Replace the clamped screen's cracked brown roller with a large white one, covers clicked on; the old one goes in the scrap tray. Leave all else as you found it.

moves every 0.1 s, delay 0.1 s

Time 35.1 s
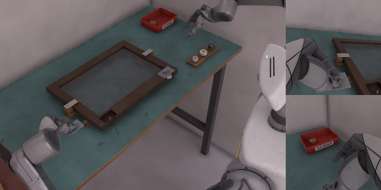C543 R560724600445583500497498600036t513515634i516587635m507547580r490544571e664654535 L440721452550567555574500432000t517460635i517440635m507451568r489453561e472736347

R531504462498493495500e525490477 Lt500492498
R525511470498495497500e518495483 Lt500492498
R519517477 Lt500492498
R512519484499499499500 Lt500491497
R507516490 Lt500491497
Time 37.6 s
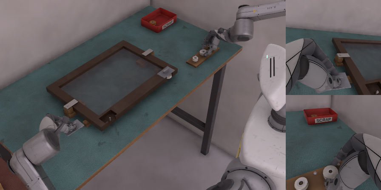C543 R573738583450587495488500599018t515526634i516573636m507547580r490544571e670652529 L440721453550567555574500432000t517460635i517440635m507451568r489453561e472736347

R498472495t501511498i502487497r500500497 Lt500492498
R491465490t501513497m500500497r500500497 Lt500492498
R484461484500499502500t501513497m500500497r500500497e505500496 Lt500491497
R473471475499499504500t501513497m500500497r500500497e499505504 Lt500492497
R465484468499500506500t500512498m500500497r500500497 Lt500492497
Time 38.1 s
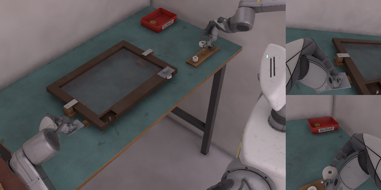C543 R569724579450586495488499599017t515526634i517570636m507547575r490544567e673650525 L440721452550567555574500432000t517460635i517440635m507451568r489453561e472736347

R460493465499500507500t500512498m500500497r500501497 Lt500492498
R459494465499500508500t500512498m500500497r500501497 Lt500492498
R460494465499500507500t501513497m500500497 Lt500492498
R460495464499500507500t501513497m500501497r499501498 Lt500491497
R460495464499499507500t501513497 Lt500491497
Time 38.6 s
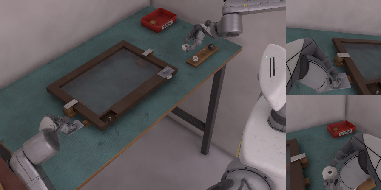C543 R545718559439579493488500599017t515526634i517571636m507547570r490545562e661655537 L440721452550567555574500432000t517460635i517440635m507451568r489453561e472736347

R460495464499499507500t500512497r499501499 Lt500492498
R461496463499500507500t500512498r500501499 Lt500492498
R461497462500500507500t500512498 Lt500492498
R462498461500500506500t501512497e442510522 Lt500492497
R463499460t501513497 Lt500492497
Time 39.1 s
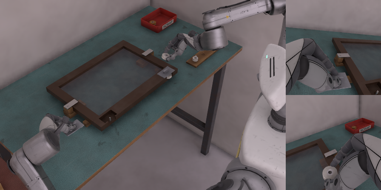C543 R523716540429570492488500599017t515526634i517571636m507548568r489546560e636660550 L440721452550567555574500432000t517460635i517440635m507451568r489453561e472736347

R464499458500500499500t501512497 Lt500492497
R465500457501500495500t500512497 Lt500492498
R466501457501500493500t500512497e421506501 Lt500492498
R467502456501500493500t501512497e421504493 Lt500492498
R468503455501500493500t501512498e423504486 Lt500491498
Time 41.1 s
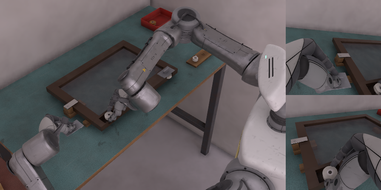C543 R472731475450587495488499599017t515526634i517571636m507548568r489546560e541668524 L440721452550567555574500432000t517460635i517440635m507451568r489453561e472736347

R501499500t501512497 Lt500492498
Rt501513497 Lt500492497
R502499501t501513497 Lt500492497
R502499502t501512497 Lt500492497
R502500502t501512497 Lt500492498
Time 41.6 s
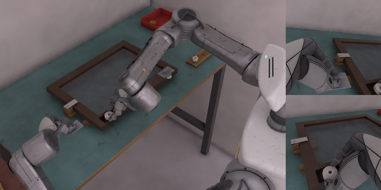C543 R472731475450587494488499599017t515526634i517571636m507548568r489546560e541668524 L440721452550567555574500432000t517460634i517440635m507451568r489453561e472736347

Rt501512497
Rt501512498 Lt500492498
Rt501512498 Lt500491498
Rt501512497 Lt500492497
R502501501499500503500t501513497 Lt500492497
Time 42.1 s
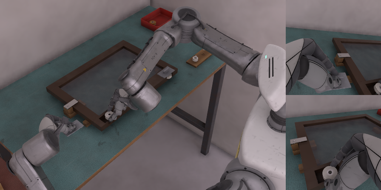C543 R472731476450587494488499599017t515526634i517571636m507548568r489546560e541668524 L440721452550567555574500432000t517460635i517440635m507451568r489453561e472736347

R502503502499500504500t501513497 Lt500492497
R502504502499501503500t501512498
R502505501t501512497
R502506500500500501500t501512497
R501506500t501513497i501489497
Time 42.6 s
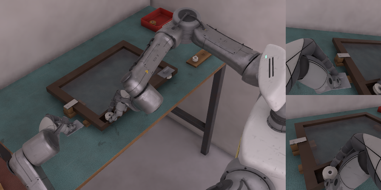C543 R472734476447584494489500599017t515526634i517571636m507548568r489546560e541670525 L440721452550567555574500432000t517460634i517440635m507451568r489453561e472736347

R501508501t501512497
R501507501t501512498
Rt501512497
R502500500t501512497
Rt501513497
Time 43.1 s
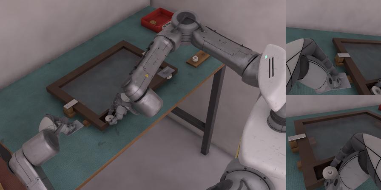C543 R472737476446584494488500599017t514526634i516570635m507548568r489546560e541672525 L440721452550567555574500432000t517460634i517440635m507451568r489453561e472736347

Rt501512497
Rt500507499i501493499
R501499498t500501500i500499500
R501498497t500499500i500501500
hold
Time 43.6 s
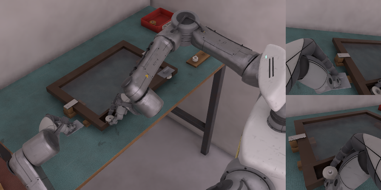C543 R472737476446584494489500599019t514525634i516572636m507548568r489546560e541672525 L440721452550567555574500432000t517460634i517440635m507451568r489453561e472736347

R502497499t500499500i500500499
R502491500t500498500
R502485501t499496500i500502500
R503480503t499497500
R507476508500499501500t500499500i500505500m500499505r500498504
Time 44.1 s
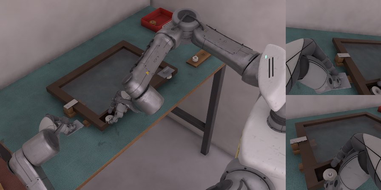C543 R473731476446584494488500599024t514522634i516575636m507548568r489546560e542669525 L440721452550567555574500432000t517460634i517440635m507451568r489453561e472736347

R514472516499497502500t500501500i500503500m500499506r500497507
R523473524498494503500m500500506r500498508 L504499503500499501500
R532480531498490506500m500500507r500499506 L510498507
R538487535497486509500r500500504 L517498513501499501500
R541490537496485509500m500500502 L525499520501498501500
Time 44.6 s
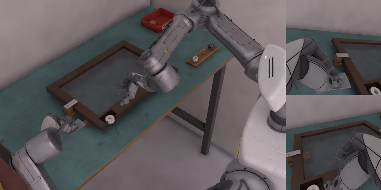C543 R485719489440578483474501596024t514523634i516578636m507547578r489543570e567662543 L443721455549567556575501433000t517460634i517440635m507451568r489453561e472737347

R541491537496485509500m500500502 L532500524501497502500
R539492534497485509500 L534499526501497502500e504508515
R534493529498487508500 L534499525501497502500t501491498e504508518
R524494521498491505500 L532501525501498502500t500492498
R514496513498494503500 L528504522501498501500t500492498
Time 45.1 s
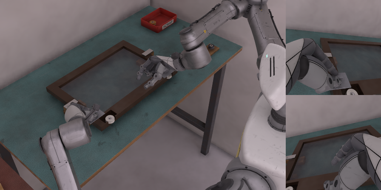C543 R503715504436569465452500588024t514523634i516578636m507547580r489543571e606662554 L459721467544568559578504437000t517460635i517440635m507451568r489453561e474740352

R506498506 L521509517t500492498
L516512513t500492497
R500499499500500500500 L511513509
L507511506500500501500
L504505502
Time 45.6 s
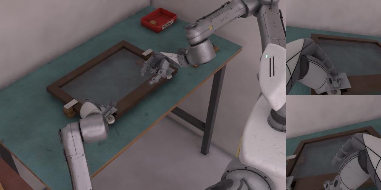C543 R506715506436567462449500586024t514523634i516578636m507547580r489543571e618661553 L468727476542568560579505439000t517460634i517440635m507451568r489453561e476743358

hold
hold
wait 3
R500500498 L500499498
hold
R500499498 L500499498
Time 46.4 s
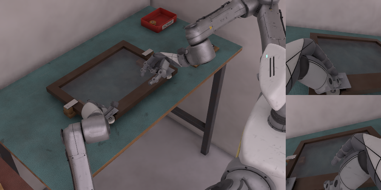C543 R505715506436567462449500586024t514523634i516578636m507547580r489543571e617661554 L468728476542568560579506438000t517460634i517440635m507451568r489453561e476744358

hold
hold
L500501499501500499500
L500503498501500498500
L500505498
L501505499500500499500e504507501
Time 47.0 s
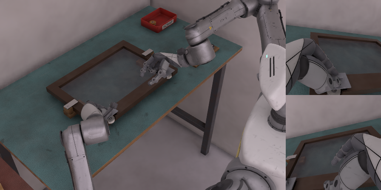C543 R505715506436567462449500586024t514523634i516578636m507547580r489543571e617661554 L468729476543567561579505439000t517460634i517440635m507451568r489453561e477745358

L501505499
L501505499
hold
hold
hold
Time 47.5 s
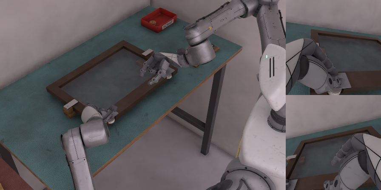C543 R505715506436567462449500586024t514523634i516578636m507547580r489543571e617662554 L468732476544567560579504439000t517460634i517440635m507451568r489453561e478747357

L500503499
L500507499
L500509499t501491498
L500512499t501491498i502510496r500500499
Lt501487496i502511495
L499511500499500500500t501486496i502514495m500500499
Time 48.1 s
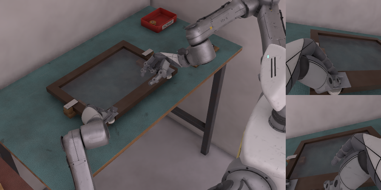C543 R506714505436567462449500586024t514523634i516578636m507547580r489543571e617662554 L469732476544566561579505438000t517458634i518439636m507451569r489453561e479748357

L499507500t501485495i502516494
L499503500t502484494i503517493
L499499500t501484494
R500499499 L500496500t502483494
Lt502483493i503515494
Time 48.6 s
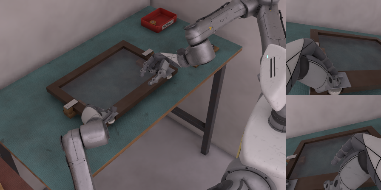C543 R505715506436567462449500586024t514523634i516578636m507547580r489543571e617662554 L468732476544567560579504438000t517458634i518440635m507451568r489453560e478747357

L500496499t502482493
Lt502482493i502515494
Lt502482493
Lt502487496i501512496
L500498499t500495499i501504499
L500499499t500501500i501500500
Li501499500
L500498500
L501491499t500500499i500499500
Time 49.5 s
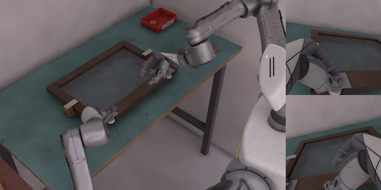C543 R505715506436567462449500586024t514523634i516578636m507547580r489543571e617662554 L468732476544567560579504438000t517461635i519438636m507451568r489453560e478747357

L500482497t500502500i500497500e495493505
L498471489t499507500i499493500m500501503r500501503e492488501
R501498499 L496465479t498510500i498490500m500501505r500501506
R501492498 L492463468t498511500i498488500m500503506r500501506
R500484498 L490465460t499510500i499489500m500501507r500501506
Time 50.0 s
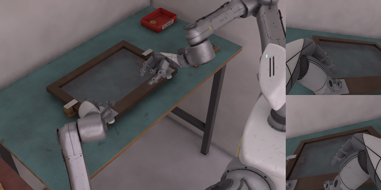C543 R505714506436567462449500586024t514523634i516578636m507547580r489543571e617661553 L466719470543567561579504439011t515469634i517429635m507453572r489455565e473739354

R500479499 L490467458i499494500m500499505r500502505e493484476
R500477499 L491469461m500499505e495486479
R501479499 L493477471r500501502
R501483499 L495484481
R501490500 L498492490
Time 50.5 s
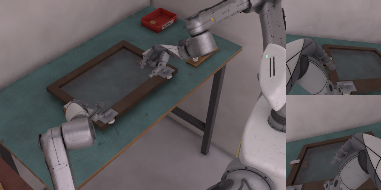C543 R505705505436567462449500586024t514523634i516578636m507547580r489543571e619657552 L462704452543567561579505439023t514477634i516421635m507453579r489457571e471733344

hold
hold
hold
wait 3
R500499499
hold
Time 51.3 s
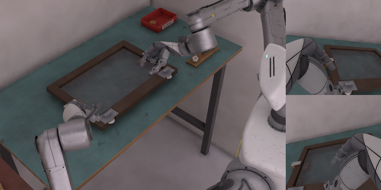C543 R505702506436567462449500586024t514523634i516578636m507547580r489543571e620657552 L461702450544567560579504438023t514477634i516421635m507453580r489457571e470731342

hold
hold
hold
hold
hold
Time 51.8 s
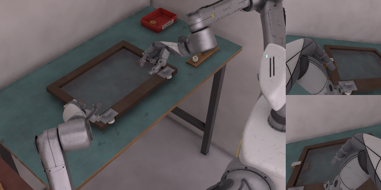C543 R505702506436567462449500586024t514523634i516578636m507547580r489543571e620657552 L461702450544567560579504438023t514477634i516421635m507453580r489457571e470731342

hold
hold
hold
hold
hold
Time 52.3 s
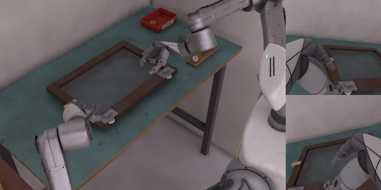C543 R505702506436567462449500586024t514523634i516578636m507547580r489543571e620657552 L461702450544567560579504438023t514477634i516421635m507453580r489457571e470731342

done
